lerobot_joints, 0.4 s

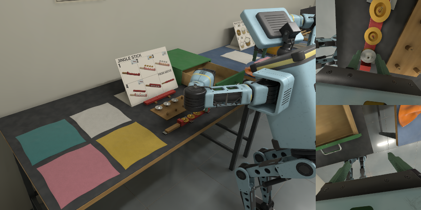R joints 14 131 35 122 128 -78 47, 394 -285 230, 0 0 -100, 0 -100 0, 110. L joints 116 65 -89 132 85 -88 -20, 391 268 33, 0 0 -100, 100 5 0, 42. Torso joints 338. Base. Camera -328 1261 749, 64 -57 -51, -65 -76 3
{"right_j1.pos": 13.8, "right_j2.pos": 130.8, "right_j3.pos": 34.8, "right_j4.pos": 122.4, "right_j5.pos": 128.3, "right_j6.pos": -78.4, "right_j7.pos": 47.4, "right_grip.pos": 100, "left_j1.pos": 115.9, "left_j2.pos": 64.7, "left_j3.pos": -89.1, "left_j4.pos": 131.8, "left_j5.pos": 85.0, "left_j6.pos": -88.3, "left_j7.pos": -19.7, "left_grip.pos": 38, "t1.pos": 337.8, "forward.pos": 0.0, "left.pos": 0.0, "turn_left.pos": 0.0}

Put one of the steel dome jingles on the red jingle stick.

{"right_j1.pos": 13.7, "right_j2.pos": 130.9, "right_j3.pos": 34.8, "right_j4.pos": 122.3, "right_j5.pos": 128.4, "right_j6.pos": -78.4, "right_j7.pos": 47.3, "right_grip.pos": 100, "left_j1.pos": 115.0, "left_j2.pos": 64.6, "left_j3.pos": -89.4, "left_j4.pos": 131.6, "left_j5.pos": 84.0, "left_j6.pos": -87.6, "left_j7.pos": -19.8, "left_grip.pos": 34, "t1.pos": 337.8, "forward.pos": 0.0, "left.pos": 0.0, "turn_left.pos": 0.0}
